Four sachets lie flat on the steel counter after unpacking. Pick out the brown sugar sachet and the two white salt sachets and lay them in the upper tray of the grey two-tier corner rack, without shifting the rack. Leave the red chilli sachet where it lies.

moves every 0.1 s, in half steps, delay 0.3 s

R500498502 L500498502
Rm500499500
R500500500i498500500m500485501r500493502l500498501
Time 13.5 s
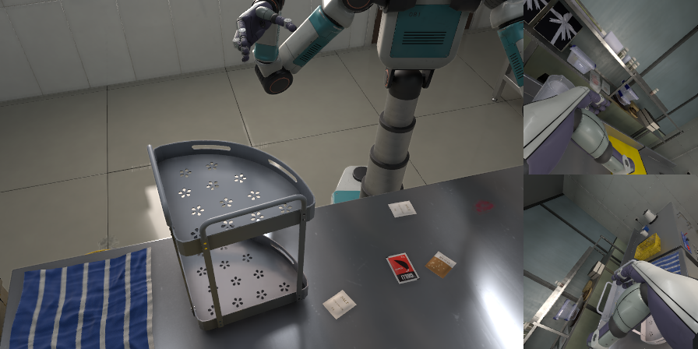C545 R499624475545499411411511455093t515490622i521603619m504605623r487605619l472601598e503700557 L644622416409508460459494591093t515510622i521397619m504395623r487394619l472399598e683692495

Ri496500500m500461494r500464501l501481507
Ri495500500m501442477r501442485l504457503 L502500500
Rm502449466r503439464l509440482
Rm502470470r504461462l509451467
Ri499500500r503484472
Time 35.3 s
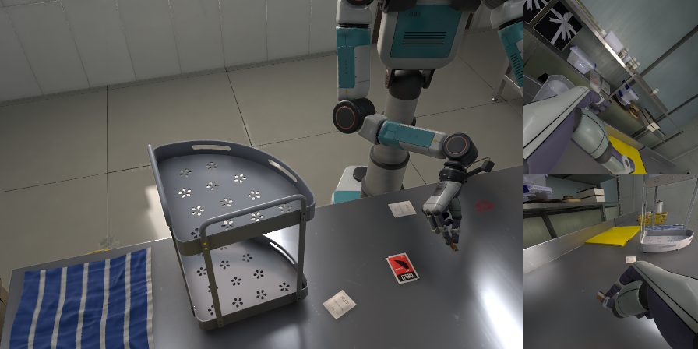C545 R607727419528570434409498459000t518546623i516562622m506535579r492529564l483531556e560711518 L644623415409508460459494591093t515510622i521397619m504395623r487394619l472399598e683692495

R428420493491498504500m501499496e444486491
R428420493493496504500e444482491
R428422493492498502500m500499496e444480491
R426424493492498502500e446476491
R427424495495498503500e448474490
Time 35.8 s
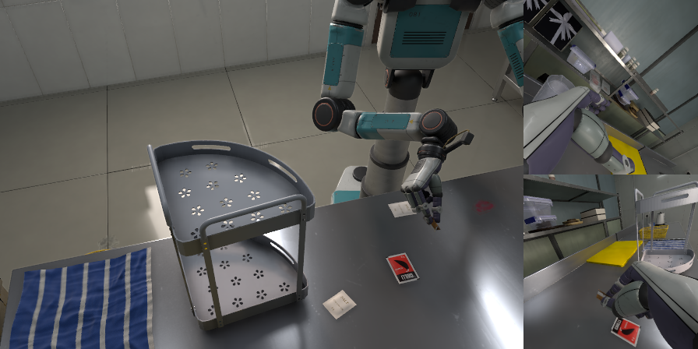C545 R589704417528564428410491457000t518546623i516562622m507535577r492529564l483531556e544708515 L644622416409508460459494591093t515510622i521397619m504395623r487394619l472399598e683692494

R427422495497498503500m501499497e450470488 L502498501
R427424495m501499497e450468488
R424426494499498502500
R422428494m500499497
R419430495500500502500
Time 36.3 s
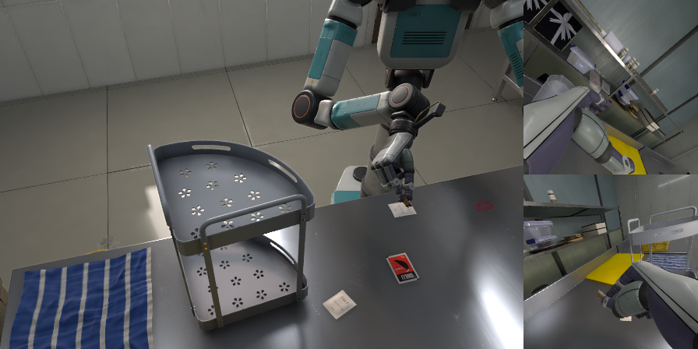C545 R566680414528561426412486455000t518546623i516562622m507534574r492529564l483531556e526699511 L644622416409508460459494591093t515510622i521397619m504395623r487394619l472399598e683692494

R417430496502502501500e452456489
R417436496504502501500
R413440497507500502500m501499497
R408446496509500502500
R404454497508502500500e457454502
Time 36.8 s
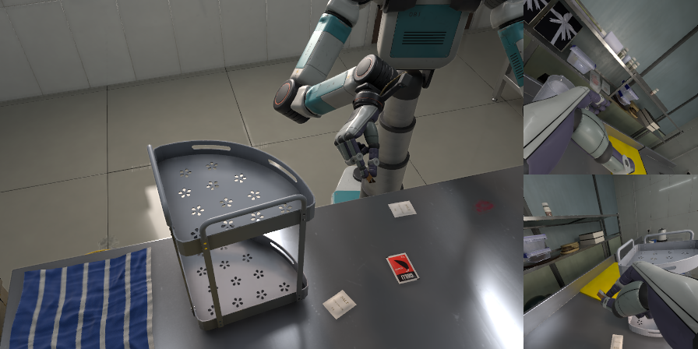C545 R546662413528561426412485455000t518546623i516562622m506534574r492529564l483531556e516690509 L644622416409508460459494591093t515510622i521397619m504395623r487394619l472399598e683692494

R401462498508504500500e456456507
R399472498511504502500m500499497
R400486494513502501500 L502500500
R399500492515502501500
R398510494515504501500t499518492i503485496
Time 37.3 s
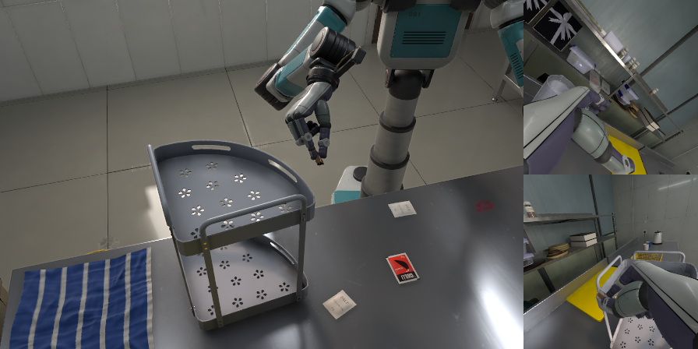C545 R519649412526567431411488455000t518546623i516562622m507534573r492529564l483531556e503678510 L644622416409508460459494591093t515510622i521397619m504395623r487394619l472399598e683692494

R398520494515506502500i502485496
R402530493515506502500t499521490i503482495
R408538494515504501500t499523488i503479493
R417544498515504501500t500526486i504476492e485482508
R432544498513506501500t501529484i505473490
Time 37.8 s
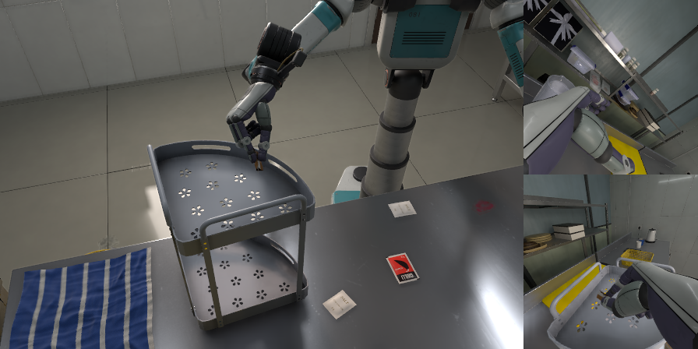C545 R491650410523577440410494457000t519546623i516562622m506534573r492529564l483531556e496670512 L644622416409508460459494591093t515510622i521397619m504395623r487394619l472399598e683692494

R450542496511504502500t501531481i505470488
R470540495509502502500
R483534498506502501500t500524488i504478493l501500500
R492526502t499516493i502486497
R496518501
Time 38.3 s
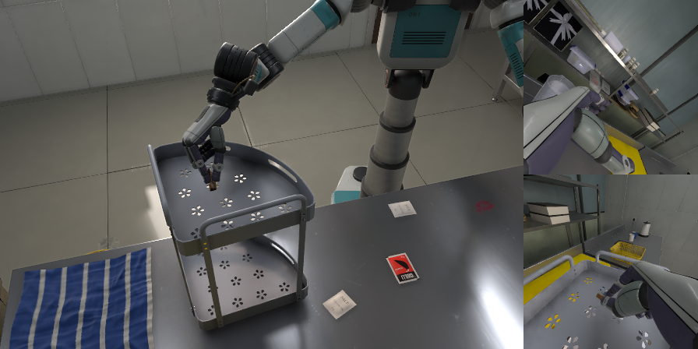C545 R470662409521584450409499459000t518546623i516562622m506534573r492529564l483531556e494666513 L644622416409508460459494591093t515510622i521397619m504395623r487394619l472399598e683692494

R500512500
R502508501l500500501
Rt497506496i500493498m500499501r499500502l500500502 L500498502
Rt496487499i499505500m500500506r499501506l500500509
R500500498t497475500i499514501m500502512r500500509l500501512 L500500500
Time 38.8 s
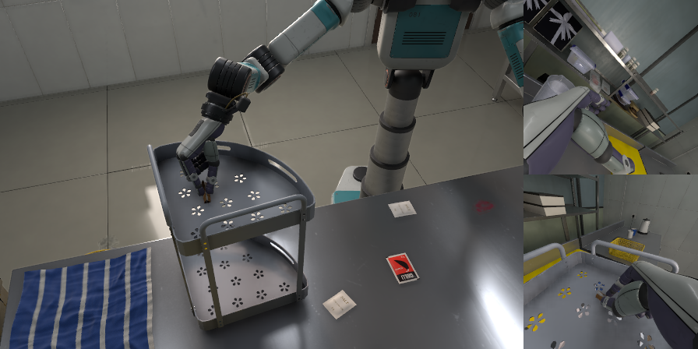C545 R467669408521586453408500460000t519546623i516562622m506534573r492529564l483531556e494668513 L644623415409508460459494591093t515510622i521397619m504395623r487394619l472399598e683692494

R498500499t497474500i499517501r500502510l500501508 L498500499
Rt499481499i500511500r500502507
Rt499487499i500504500m500501503r499501503l500501502
Rt500495500m500501502r499501502l500501504
Rt500499500
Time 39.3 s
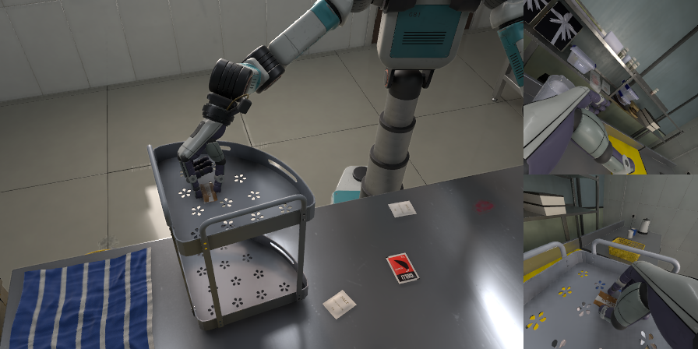C545 R467670408521586452408500460012t516527623i515573623m506535583r492530574l482531566e494668513 L644623416409508460459494591093t515510622i521397619m504395623r487394619l472399598e683692495

Rt500502501
Rt500502500i500499500
hold
Rt500501500
hold
Rl500500501
